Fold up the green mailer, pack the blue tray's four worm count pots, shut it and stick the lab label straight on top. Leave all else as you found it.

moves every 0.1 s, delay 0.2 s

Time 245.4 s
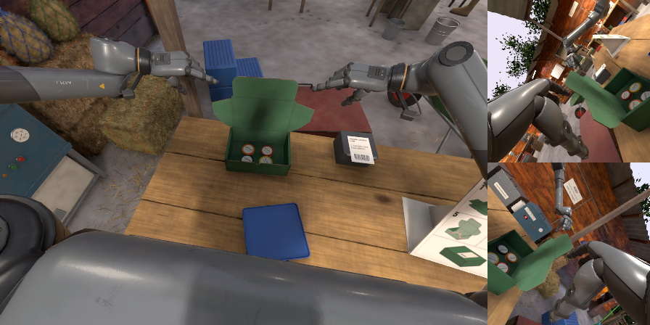C560 R565596364462581544413452513071t516487621i529605624m506544575r487540567e616580256 L465595375547582534412547507071t517513622i529395624m506456575r487460567e385536290 E509559

R495505500503495502500t500511503i499492502m500500499 L505506500503505498500i500506501
R495506501503495501500t501505501i500497501 L505505500503505498500t500493501i500505501m500501499e504503507
R496506501503495501500t500502500i500498500 L504505499502505498500t500489502i499509502m500501497r500500498e505502508
R495505500502495501500t500505501i499493501m500500499r500500499 L505505499502505498500t500495500i500504500m500501500r500500499
R495505500502495501500t500503500i500497500m500500501r500499500 L505506499502505498500m500500501r500500501
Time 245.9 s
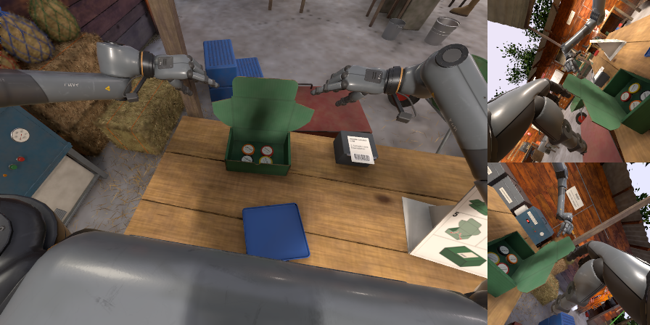C560 R562598364457578544413450503058t517496624i528597625m506544574r487540567e613583258 L467597374553578533415550517056t517502624i528403626m506456574r487460567e387538293 E509559

R495505500503495501500i500497499m500500501r500500501 L505505499503505499500t500500499i500500499r500500501
R496506500503495502500i500499499r500500501 L505505499503505499500t500498499i500502499
R496505500503495502500t500501499i500498499 L505505500502505498500t500496500i500504500
R496505500502495501500t500502499i500495500 L505505499502505498500t500495500i500504500
R496505501502495501500t500505499i500494500 L504505499502505498500t500494500i500505500
